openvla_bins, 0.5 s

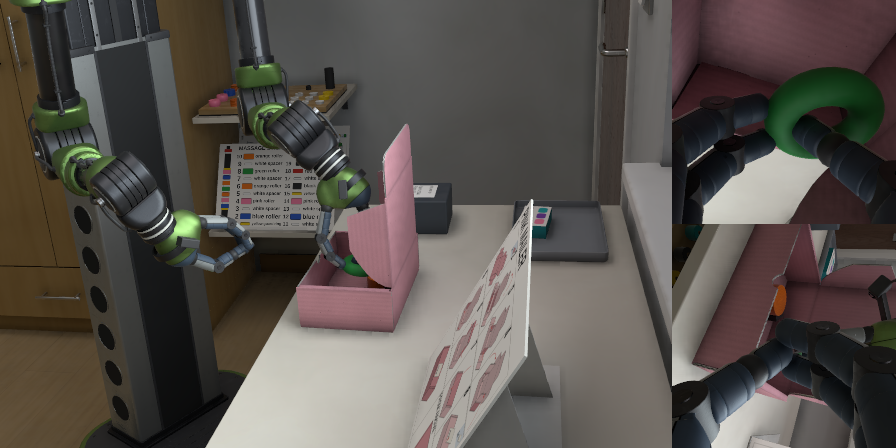R -158 37 1389, 79 13 60, 22 -97 -7, 0, tips 0 -4 144, 12 4 147, -12 5 146. L 20 59 1403, 7 100 3, 100 -7 -3, 10, tips 0 13 145, 12 -16 146, -12 -11 146. Base. Camera 1390, -8 -93 -36

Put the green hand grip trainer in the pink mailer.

128 128 128 128 128 128 0 128 128 128 128 128 128 128 128 128 130 128 128 128 128 128 0 128 130 130 128 126 129 128 126 129 128 128 128
